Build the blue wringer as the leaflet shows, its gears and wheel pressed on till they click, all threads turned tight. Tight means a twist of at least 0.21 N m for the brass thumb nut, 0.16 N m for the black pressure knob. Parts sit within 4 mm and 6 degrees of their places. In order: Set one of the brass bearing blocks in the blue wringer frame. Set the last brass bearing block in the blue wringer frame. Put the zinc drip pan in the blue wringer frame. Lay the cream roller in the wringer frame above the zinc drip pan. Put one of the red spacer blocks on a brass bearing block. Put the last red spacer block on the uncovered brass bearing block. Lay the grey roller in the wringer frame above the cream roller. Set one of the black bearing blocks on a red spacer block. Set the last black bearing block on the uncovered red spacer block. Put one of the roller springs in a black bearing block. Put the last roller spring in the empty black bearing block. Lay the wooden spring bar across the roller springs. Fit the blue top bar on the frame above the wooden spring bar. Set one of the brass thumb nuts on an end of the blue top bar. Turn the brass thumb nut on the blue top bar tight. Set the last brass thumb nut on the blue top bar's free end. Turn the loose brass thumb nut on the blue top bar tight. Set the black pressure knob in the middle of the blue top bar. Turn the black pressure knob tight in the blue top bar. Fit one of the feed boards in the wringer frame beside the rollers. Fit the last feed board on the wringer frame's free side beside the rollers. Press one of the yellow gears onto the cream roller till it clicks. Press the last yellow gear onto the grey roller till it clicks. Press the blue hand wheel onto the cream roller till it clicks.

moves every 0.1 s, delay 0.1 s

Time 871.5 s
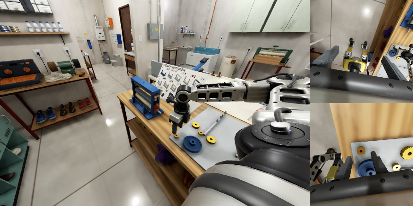C534 R526608341500600500568500574048e592536315 L435494293500600500577500564110e436472229 E460534

R500500500
hold
hold
hold
R500500501
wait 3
R500507500500502500500
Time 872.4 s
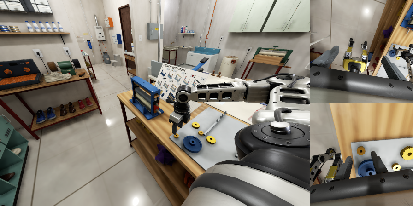C534 R526608341500600500567500574048e592536315 L435494293500600500577500564110e436472229 E460534

R499514500500503500500
R499519499
R500518499500501500500
R501516500
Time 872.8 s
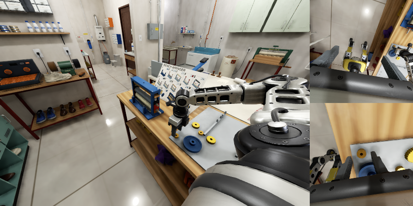C534 R526614341500600500569500572048e591538316 L435494293500600500577500564110e436472229 E460534

R500513500500501500500
R500511500
R500509500
R500505500
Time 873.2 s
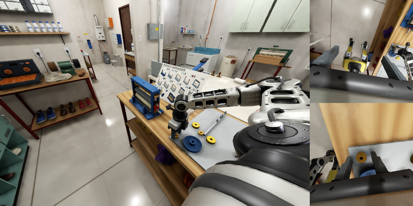C534 R526619341500600500570500571048e590539317 L435494293500600500577500564110e436472229 E460534

R500502500
hold
hold
R500500500500500500493
hold
